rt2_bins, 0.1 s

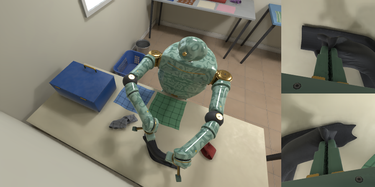R 608 -71 95, 0 0 -100, -78 -63 0, 3. L 690 124 93, 0 -1 -100, 6 -100 1, 3. Base. Camera 858 -20 960, -51 -23 -83, -42 91 1

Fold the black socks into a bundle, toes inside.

0 127 129 122 128 128 128 247 127 128 122 128 128 128 246 128 128 128
